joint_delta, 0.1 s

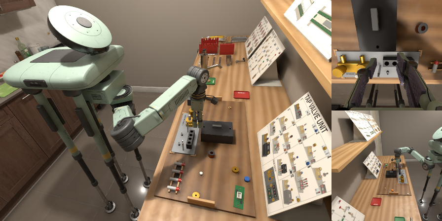R joints 63 106 -68 114 -65 103 58, 626 -12 129, -1 1 -100, -1 -100 -1, 44. Torso joints 610. Base. Camera 723 -694 727, -28 75 -60, 96 26 -12

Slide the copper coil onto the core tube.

R531498454430457489209500 B500500500
